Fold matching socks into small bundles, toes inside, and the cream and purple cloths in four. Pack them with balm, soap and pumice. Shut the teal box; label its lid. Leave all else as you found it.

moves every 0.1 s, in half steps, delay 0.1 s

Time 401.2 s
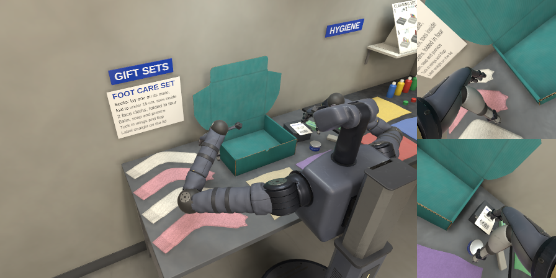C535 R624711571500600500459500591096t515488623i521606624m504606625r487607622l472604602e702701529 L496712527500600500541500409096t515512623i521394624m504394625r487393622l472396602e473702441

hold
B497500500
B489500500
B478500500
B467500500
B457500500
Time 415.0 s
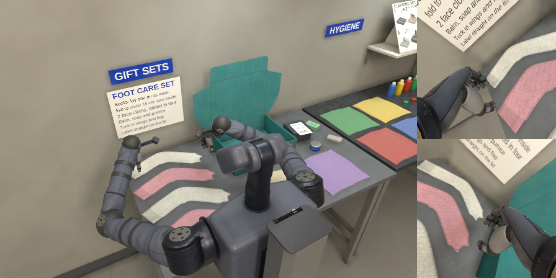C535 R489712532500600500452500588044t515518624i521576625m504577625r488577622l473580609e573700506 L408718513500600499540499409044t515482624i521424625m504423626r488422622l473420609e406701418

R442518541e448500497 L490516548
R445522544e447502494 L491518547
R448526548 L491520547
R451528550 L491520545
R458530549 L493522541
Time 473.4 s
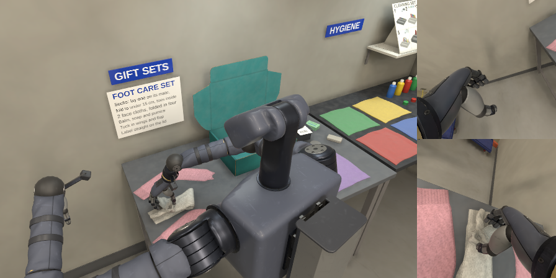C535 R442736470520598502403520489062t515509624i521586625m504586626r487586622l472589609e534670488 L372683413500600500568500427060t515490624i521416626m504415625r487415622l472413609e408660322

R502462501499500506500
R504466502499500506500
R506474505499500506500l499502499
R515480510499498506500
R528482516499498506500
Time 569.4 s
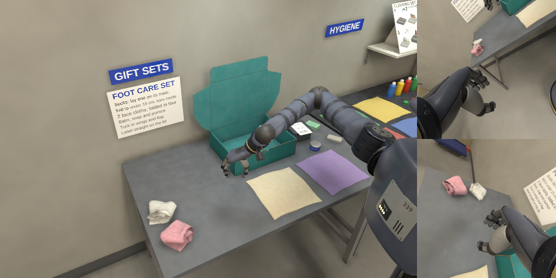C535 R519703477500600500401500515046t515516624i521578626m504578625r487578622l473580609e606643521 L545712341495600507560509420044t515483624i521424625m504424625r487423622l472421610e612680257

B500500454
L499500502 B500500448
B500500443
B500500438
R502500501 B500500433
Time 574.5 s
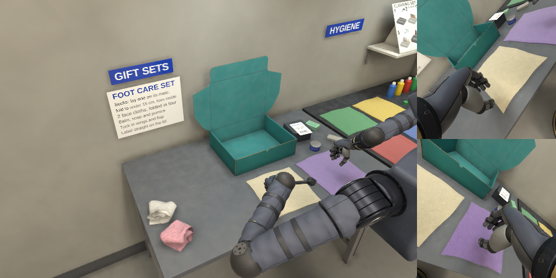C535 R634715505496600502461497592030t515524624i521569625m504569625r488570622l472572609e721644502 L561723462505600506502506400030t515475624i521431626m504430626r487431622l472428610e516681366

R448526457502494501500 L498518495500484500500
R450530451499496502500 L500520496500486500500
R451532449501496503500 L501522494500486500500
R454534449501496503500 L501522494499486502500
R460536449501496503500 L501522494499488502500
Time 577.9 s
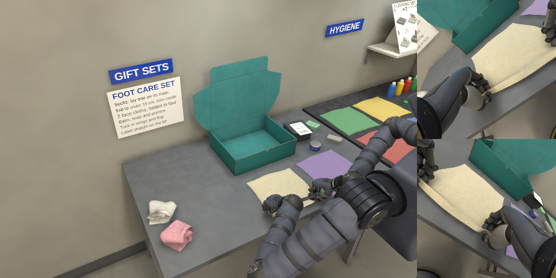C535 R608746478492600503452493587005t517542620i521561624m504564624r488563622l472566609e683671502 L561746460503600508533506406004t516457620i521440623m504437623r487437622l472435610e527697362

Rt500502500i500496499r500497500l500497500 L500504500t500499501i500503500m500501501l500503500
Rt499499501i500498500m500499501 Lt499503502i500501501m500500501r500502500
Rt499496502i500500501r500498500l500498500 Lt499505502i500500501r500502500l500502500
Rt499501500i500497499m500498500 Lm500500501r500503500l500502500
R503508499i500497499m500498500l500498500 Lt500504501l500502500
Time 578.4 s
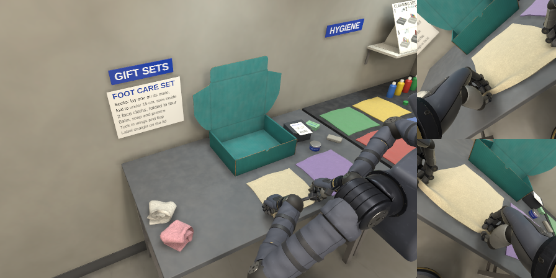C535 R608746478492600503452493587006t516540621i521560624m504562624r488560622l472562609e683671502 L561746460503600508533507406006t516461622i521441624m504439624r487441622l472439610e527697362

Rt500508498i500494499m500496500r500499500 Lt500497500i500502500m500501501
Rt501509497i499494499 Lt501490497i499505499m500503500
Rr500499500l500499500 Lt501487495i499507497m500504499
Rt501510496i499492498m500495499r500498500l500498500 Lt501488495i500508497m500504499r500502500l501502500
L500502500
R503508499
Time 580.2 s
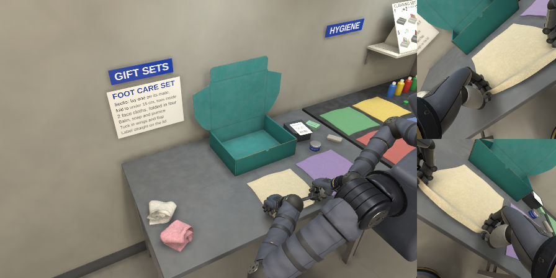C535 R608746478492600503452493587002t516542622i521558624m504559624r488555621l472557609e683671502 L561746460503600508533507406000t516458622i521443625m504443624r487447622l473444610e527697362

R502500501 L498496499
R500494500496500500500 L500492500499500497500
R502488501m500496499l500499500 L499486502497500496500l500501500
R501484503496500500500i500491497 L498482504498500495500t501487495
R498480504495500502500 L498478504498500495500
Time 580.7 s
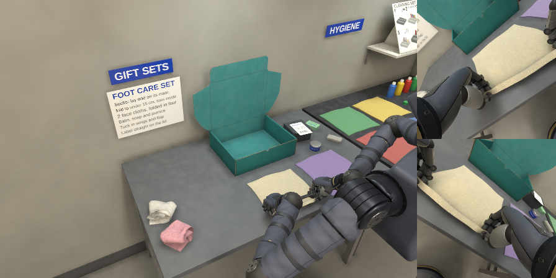C535 R608744478492600501452495587002t516542622i521558624m504558625r488555621l472557609e684670503 L561744460505600506533504406000t516458622i521443625m504443624r487447622l473444610e526696362

R497478505495500502500m500496498 L498476504498500495500
R499476506493500501500r500499500 L497476505496500494500i499510497m500504499
R498474508493500501500 L496474507496500494500
R497474510493500501500 L496472509496500494500r500501500
R497472512493500501500 L495472511494500495500t502486495l500501500
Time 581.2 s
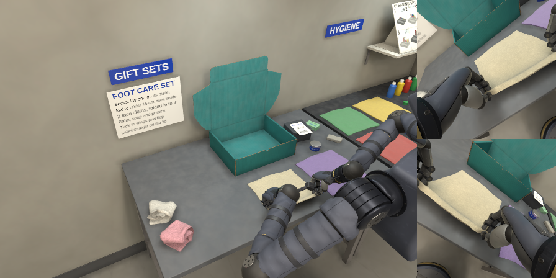C535 R607737480491599495452500588001t517542622i521558625m504558624r488554621l472556609e687665504 L560737461511599504533500406000t515459622i521443625m504444624r487447622l473445610e524693365

R495472515494500499500 L495472515493500496500
R494472517493500496500 L493472519495500497500i500510496
R492472521494500495500 L492472521495500497500t502485494i500511496m501505498r500501500
R491474522493500496500 L491474522492500498500l500501500
R490478524493500496500 L492478525492500498500
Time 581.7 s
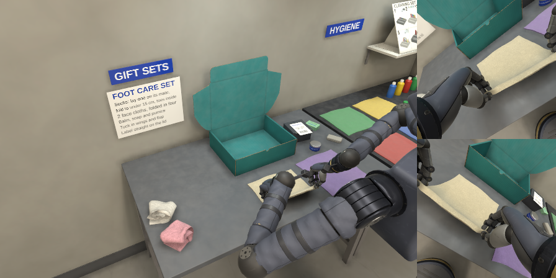C535 R606730484493599488452507587001t517542622i521558624m504558624r488554621l472556609e689658506 L558729466514599498533493406000t516458623i521443625m504444625r487448622l473446610e522692372

R492482525495502497500 L492482525495500497500
R490484524495500497500 L490484524495500497500
R490486524495500497500 L489486523494498499500
R490486526495500497500 L492486525494498499500
R491488527495500497500 L491488527495500497500
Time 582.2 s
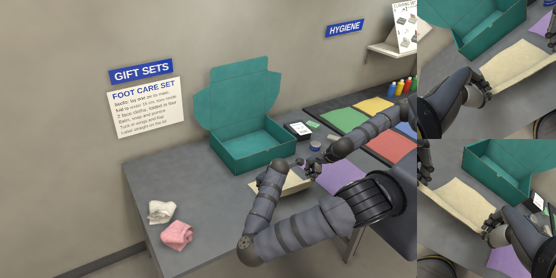C535 R603725491496598482453513587001t517542622i521558624m504557624r488554621l472556609e690653507 L556724472516598492534487407000t516458623i521443625m505444625r487448622l473447610e522693382

R491490527495502497500 L489490528495500497500
R490492526495502497500 L489490528495500497500
R489492528495500496500 L490492526494500499500
R489494528495500496500 L490496526494498499500
R490498529495500497500 L490498529495498497500
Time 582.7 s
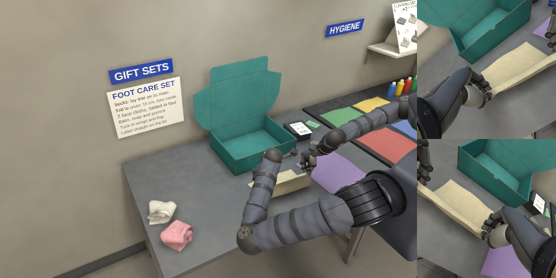C535 R600722499499597477454520586001t517541622i521558624m504557624r488554621l472556609e689650507 L553722480518597486533480408000t516458623i521443625m505444625r487448622l473447610e523693391

R491502527495500497500 L490500529495500497500
R491504527495502497500 L491504527495500497500
R490508526495502497500 L490508526494500499500
R490512526495500497500 L490512526494500499500
R490514529495500497500t501513495 L489514528496498498500
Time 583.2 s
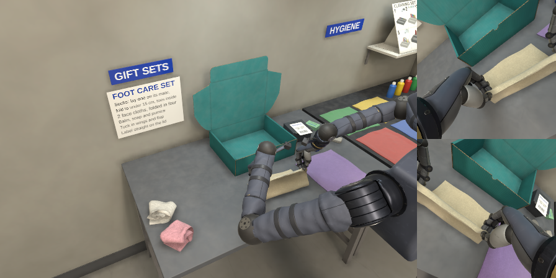C535 R597724506501596472455526586001t517541622i521558624m504557624r488554621l472556609e687650507 L550723487520596480533474409000t516458623i521443625m505444625r487448622l473447610e525693400

R490516529495502497500 L490516526496498498500
R490518526495500497500 L490518526494500499500
R490520524495500497500i499491497 L492520525495500497500
R492520525495502497500m500496499 L490520524495500497500
R493520523495500497500 L491520522495498497500
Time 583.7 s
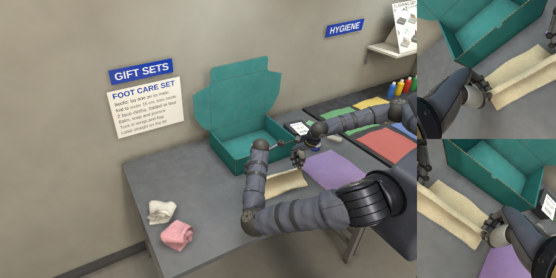C535 R595728512504594467456531584001t517542622i521558624m504557624r488554621l472556609e683653506 L548728494522594476533469411000t516458623i521443625m505444625r487448622l473447610e527693407

R491520522496500498500l500499500 L491520522494498499500
R492522521496502498500r500499500 L492520521496500500500
R493522519496500498500t501514495i499491497 L492522521496500498500
R495522520496500498500 L493522519496500498500
R496522518496500498500 L495520515496500498500
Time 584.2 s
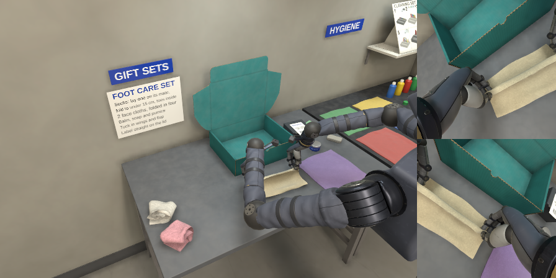C535 R593734519506592462457537583001t516542623i521558625m504557624r488553621l472555609e678657505 L545734500525592470533463413000t516459623i521443625m505444625r487448622l473447610e531693414

R496520513496500498500i500490497m501496499l500499500 L496520513
R496516513t501514494r500499500 L494518513497500501500
R495516511498502499500 L495516511496500500500
R496516509t501515494i499489496m500495498l500499500 L497514510
R498512508498500499500 L496512507
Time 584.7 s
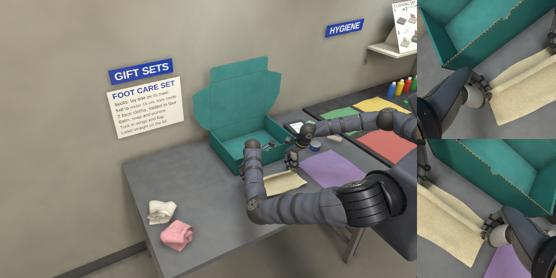C535 R591740523507591459458540582000t517541623i522557625m504557625r488552621l472554609e674661503 L544739504525591467532460414000t516459623i521443625m505444625r487448622l473447610e534693419

R499508506 L497510505498498499500
R498506504498500499500 L498508504
R499504502
R500502500
hold
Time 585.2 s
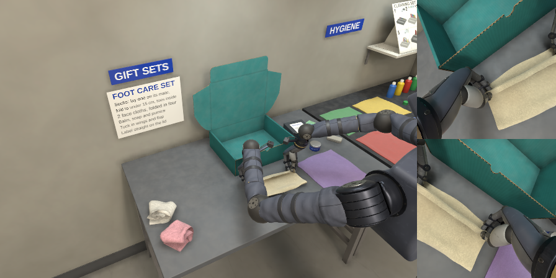C535 R591742524508590458458541581000t517541623i522557625m504556625r488552621l472554609e672663502 L543741505526590466533459415000t516459623i521443625m505444625r487448622l473447610e535693420

hold
hold
hold
R502500501
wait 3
R500500504 L499502502
R500502509 L500506504
R498504508 L500506504
R498504508 L499504502502502501500
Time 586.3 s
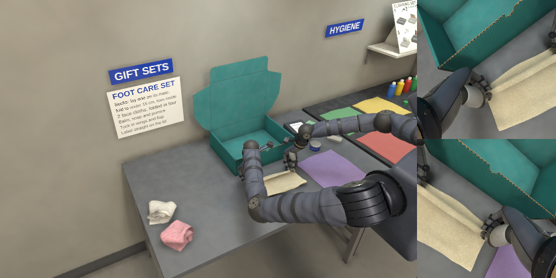C535 R591742525508590458458541581000t517541623i522557625m504556625r488552621l472554609e672663502 L543742505526590466533459415000t516459623i521443625m505444625r487448622l473447610e535693421

L499502502
R499500502 L500502500500500500500
hold
hold
R500500500504500502500 L499498502504500502500
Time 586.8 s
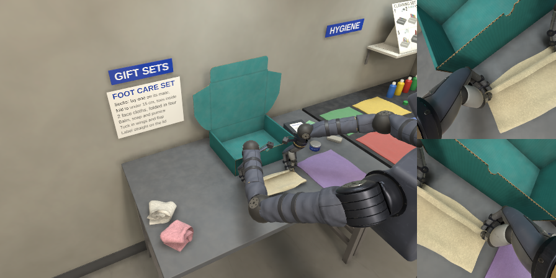C535 R591743526508590458458541581000t517541623i522557625m504556625r488552621l472554609e671664502 L543743506526591467533459415000t516459623i521443625m505444625r487448622l473447610e535693421

R499500502507500504500t500510496i499492497m500497499r500501500l500502500 L499498502506500501500t501490496i499508497m500503499r500498500l500498500
R498498504507500504500t499501499i499497499m500501500r500505500l500505500 L499500502506500501500t500499500i499502499m499500500r500495500l500495500
R498498504507500504500t498492501i499503500m500505500r500509500l500507500 L498500504507500504500t499508501i500496500m499496500r500492500l500492500
R500500504507500504500t499491501i500504500l500506500 L498498504507500504500t499509501i500496500m500495500r500492500l500494499
R500500504507500504500t499490502i500505501m500505501r500506500l500506500 L498498504507500504500t499509501i500496500l500494500
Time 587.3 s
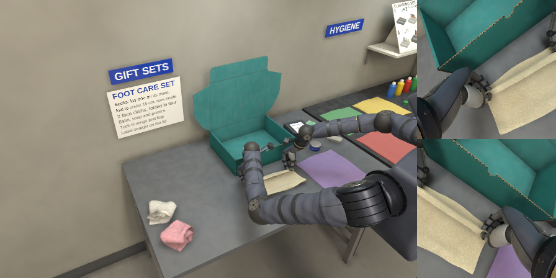C535 R590743527506593463457536583003t516540623i521557625m504557625r488556621l472558609e672663502 L543743507524593471533464413003t516460623i521442625m504443625r487444622l473442610e535694419

R499500502507500504500t500494501i500504501m500504501r500504500l500505500 L498500504507500504500t500506501i500496501m500496501r500495500l500495500
R499500502505500503500t500496500i500504500m500504500r500505500l500506500 L499500502506500501500t500505500i500496500m500496500r500495500l500494500
R497500501505500503500m500503500 L499500502506500501500t500503500m500496500
R496498503507500504500t500498500i500503500m500502500 L498500504507500504500t500503500i500497500m500497500r500497500l500496500
R498498504507500504500t500497500i500503500m500503500r500503500l500503500 L498498504507500504500t500503500i500497500m500497500r500497500l500497500
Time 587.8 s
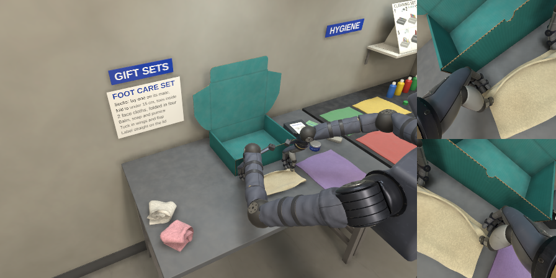C535 R590743528503595469457529585020t515529624i521564625m504564625r488565621l472567609e674663503 L542743508522595477534471411020t515471624i521436625m504436625r487435622l473434609e534695417

R500500504507500504500 L499498502508500502500
hold
R500500500 L500500500i500499500
hold
hold
hold
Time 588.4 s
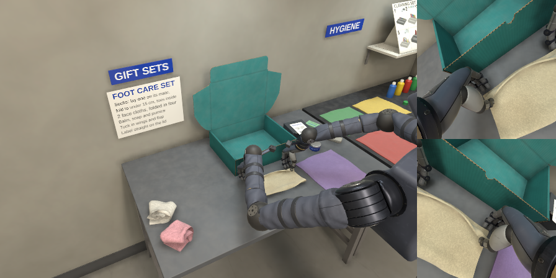C535 R589743529500596473456524586026t515527624i521567625m504567625r488568621l472570609e675663503 L542743509520596482534476409026t515474624i521433625m504433625r487432622l472431609e534696415

hold
R499500502502500501500 L499500502502500501500
R497500505505500503500 L497500505504500502500
R498498508507500504500 L496498509505498503500
R497496510508500506500 L497498510509498504500
R496494509510500507500 L497496510511500505500
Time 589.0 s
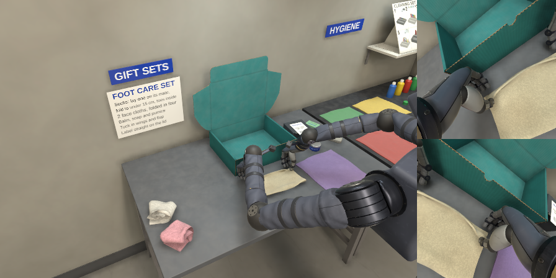C535 R589743530498597477455520587026t515526624i521567625m504567625r488568621l472570609e675662503 L541742510519597486535479409026t515474624i521433625m504433625r487432622l472431609e534696415

R496494507511500505500 L496494509511500505500
R497492505511500505500 L497492505511500505500
R499490502509500504500 L499492502509502504500
R503488499507500504500 L500490500507504504500e488496488
R504486500506500501500 L499488497507506504500
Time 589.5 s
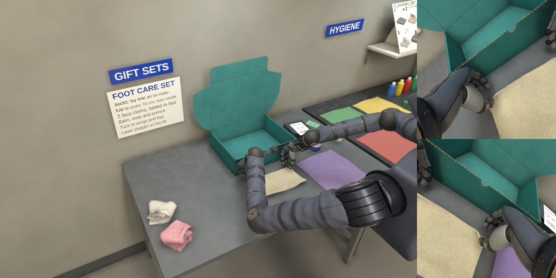C535 R588740532494599486455509589026t515526624i521567625m504567625r488568621l472570609e677662504 L540741512514599495535490407026t515474624i521433625m504433625r487432622l472431609e533697412

R507482499506500501500 L499482497507508504500
R508478497506500501500 L499480497505508504500
R511476496506500501500 L500474496505506504500
R512474497506500501500 L502472496505506503500
R513472495504500500500 L501472494504506502500
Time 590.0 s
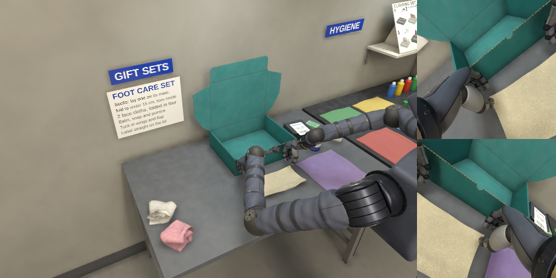C535 R590735532492599493455503589026t515526624i521567625m504567625r488568621l472570609e681659505 L540735512510599500529497404026t515474624i521433625m504433625r487432622l472431609e530695410

R512474493504500500500 L499474493503506504500
R510480494 L500478496503506504500
R508486497502500501500 L502484496
hold
R501498498 L500498500
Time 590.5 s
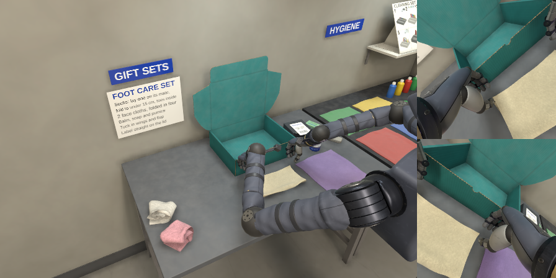C535 R593729531492600496455500589026t515526624i521567625m504567625r488568621l472570609e685655506 L540729510508600501525499403026t515474624i521433625m504433625r487432622l472431609e528694408

hold
hold
R505498498t500498500i500502500m500502500r500502500l500502500 L501498498502504501500t500505500i500495500m500495500r500495500l500495500
R512498499 L500498496502508501500
R519496498i500502500 L501498494502512501500
R523494498 L504498493502516501500l500498500
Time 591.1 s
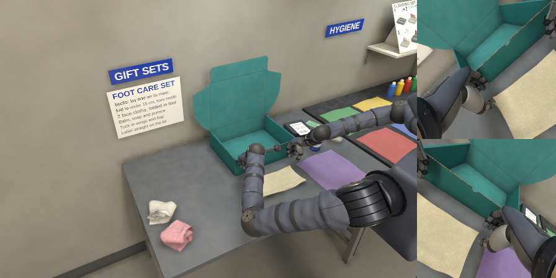C535 R594729530492600496454500589028t515525624i521568625m504569625r488570621l472571609e686655506 L540729510508600502522500402033t515477624i521429625m504429625r487428622l472427609e527693407

R529492496501500498500 L504498491502518501500
R533492496e528482502 L503498490502520501500
R538492494e535482501 L502498487504524502500
R544492492500500500500e543494499 L503496486504528502500
R548492492e548496497 L503498486503530504500
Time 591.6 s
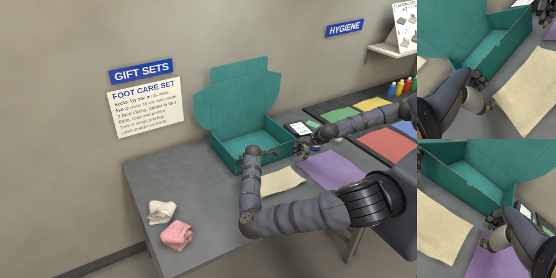C535 R602727529492600497455500589029t515525624i521569625m504569625r488570621l472571609e694652507 L541728508507600503503503400036t515479624i521428625m504428625r487427622l472425609e525692404

R550492493501498498500e551490496 L504498487504532502500
R551494491e552490494 L504498487504532502500
R551494491e553488492 L503498488504532502500
R554494491500500500500 L504500487504532502500
R554496491 L504500487503532504500
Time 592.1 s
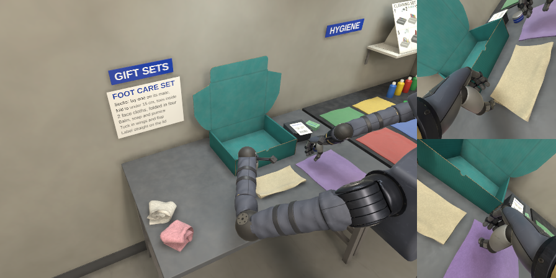C535 R616725527493600497454499589030t515525624i521569625m504569625r488570621l472571609e708650505 L542728504505600504473506404036t515479624i521428625m504428625r487427622l472425609e522689401

R554498491501500498500 L504500487503532504500
R554498491 L505500489504532502500
R556498490500498500500 L503500490504530502500
R557500488502498501500 L503500490502530501500
R562500488 L505500489503528499500
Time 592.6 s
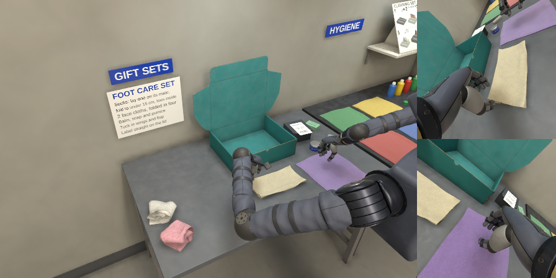C535 R632724525493600498453499588030t515525624i521569625m504569625r488570621l472571609e723649501 L543728501504600506445507417036t515479624i521428625m504428625r487427622l472425609e521688401

R566502488 L505504489501526498500
R569504487501500498500 L505508489501524498500
R572506484501498498500 L504510491501524498500
R574506485502498501500 L504514491501524498500
R571508486 L506514492501524498500
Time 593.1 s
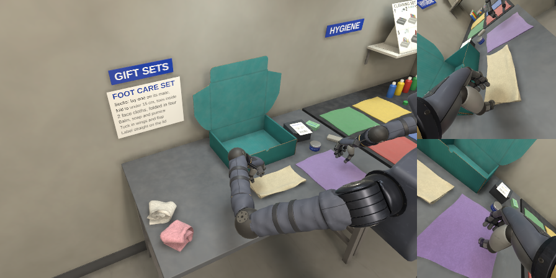C535 R650725521494600500452497588030t515525624i521569625m504569625r488570621l472571609e741649491 L544730498507600506426510433036t515479624i521428625m504428625r487427622l472425609e522688403

R568508484 L504516491501524498500
R563508484503500499500 L504518493501524498500
R554506486 L503518495501526498500
R546506487 L502518496503524499500
R535506488500498500500 L501518498501518498500
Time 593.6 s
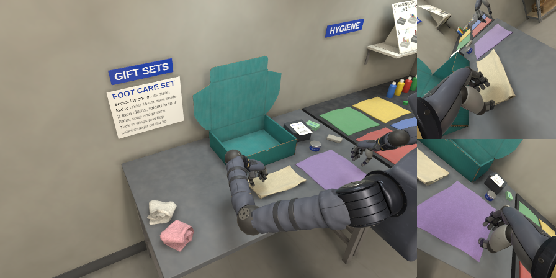C535 R668727517493600502452495588030t515525624i521569625m504569625r488570621l472571609e756649476 L546734496510599506412512453036t515479624i521428625m504428625r487427622l472425609e525690407

R525506490 L501520498500514500500
R518504491 L500522500
R513504491 L500522500
R511504492502500501500 L498520499
R507502495 L500518500
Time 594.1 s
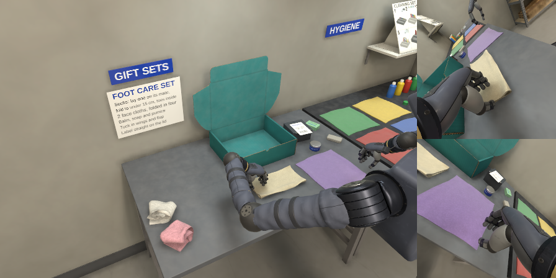C535 R675728514493600502452495587030t515525624i521569625m504569625r488570621l472571609e761648470 L546740496511599505408512463036t515479624i521428625m504428625r487427622l472425609e527691410

R506502496 L500516500
L500514500
R503502499 L500510500
R501500498 L500508500
R501500498
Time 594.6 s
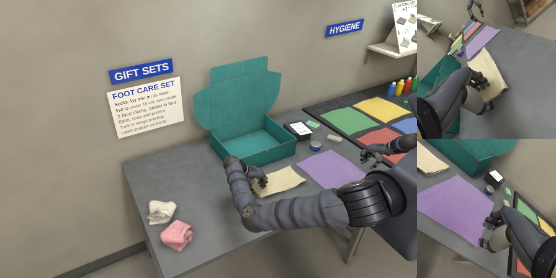C535 R677729514493600503452494587030t515525624i521569625m504569625r488570621l472571609e762648468 L546744496511599505408512463036t515479624i521428625m504428625r487427622l472425609e528692411

hold
L500500500
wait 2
L500502500
L500504500
L500504500
hold
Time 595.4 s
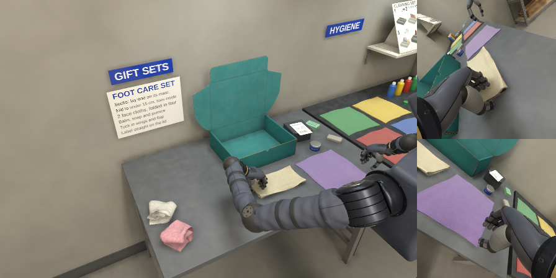C535 R677729513493600503452494587030t515525624i521569625m504569625r488570621l472571609e762648468 L546745496511599505408512463036t515479624i521428625m504428625r487427622l472425609e528692411

L500504500
hold
L502504501
L502506501r500503500l500503500
Lt501494499i500502500m500501500r500506500l500506500
Lt501487498i500506499m500502500l500505500
Lt502480496i499509498m500504499
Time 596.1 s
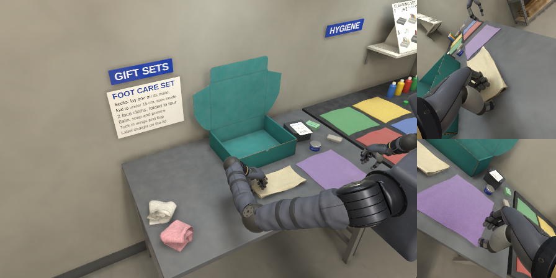C535 R677729513493600503452494587030t515525624i521569625m504569625r488570621l472571609e762648468 L546745496511599505408512463033t515477624i521429625m504429625r487431622l472429609e529692411

Lt501483496i499510498m500505499r500502500l500502500
Lt501488496i500509498m500505499r500503500l500503500
Lt501494498m500505500r500503500l500504500
L498506499t500499500i500504500m500503500r500503500l500504500
Lt500504502i500501501m500501501r500503500
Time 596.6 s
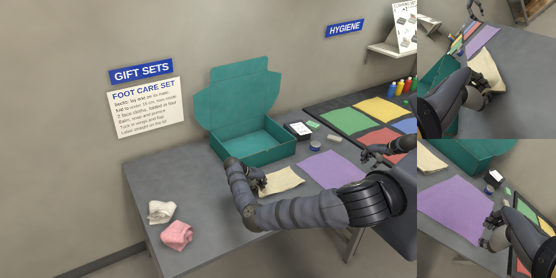C535 R677729513493600503452494587030t515525624i521569625m504569625r488570621l472571609e762648468 L546746496511599506408513463008t516459620i521437623m504435624r487436622l472434609e529693411

L499506497t500505503i500500501l500502500
Lt500505502r500502500l500502500
Lt500504501i500498500r500500499l501500500
Lt500505501i500497501m500498501r500498500l500498500
Lt500505501m500500501r500497500l500497500
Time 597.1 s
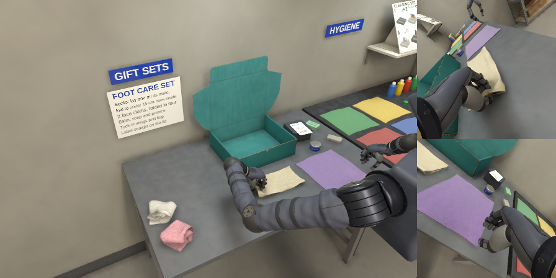C535 R677729513493600503452494587030t515525624i521569625m504569625r488570621l472571609e762648468 L546746496512599506408513463015t515466623i521438624m504435624r487438621l473436609e529693411

Lt500499501i500498501m500500501r500501500l500501500
L498508499t500492499i500502500m500501500
Lt501485496i500505499m500503499r500503500l500503500
Lt502482494i500508498m500505499r500503500l500502500
Li500508498m500505499l500502500
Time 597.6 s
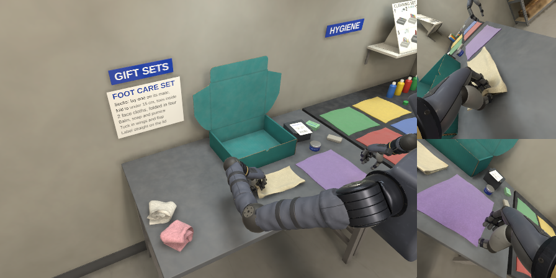C535 R677729513493600503452494587030t515525624i521569625m504569625r488570621l472571609e762648468 L546746496512599506408513463008t515460622i521438625m504436624r487439622l472437609e529693411

L497506496i500508498m500505499r500502500l500502500
Lt501490496r500502500l500502500
L496508498
Li499508498m500504499l500501500
Lr500501500
Lt501489496m500504499l500501500
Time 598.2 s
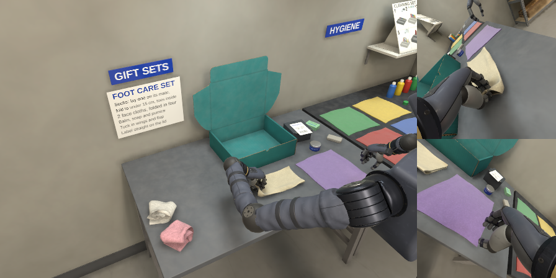C535 R677729513493600503452494587030t515525624i521569625m504569625r488570621l472571609e762648468 L546746496512599506408513463004t516458622i521440625m504438624r487442622l472440609e529693411

Lm500505499r500501500
L496510498i500508497r500501500
Lt501488495i500509497l500501500
L496508498r500501500
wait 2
L498500499
L498496499496500503500
L500490500497500505500r500501500
L503482499496500507500m500505498
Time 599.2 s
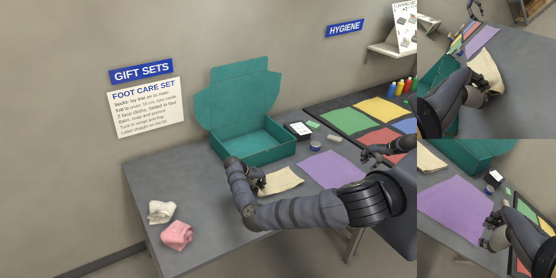C535 R677729513493600503452494587030t515525624i521569625m504569625r488570621l472571609e762648468 L546745496511599505408512463003t516458622i521440625m504439625r487443622l472442609e529692411

L504474500496500507500
L507470504496500507500
L509472504496500507500l500501500
L508474502496500507500
L510474503497500505500
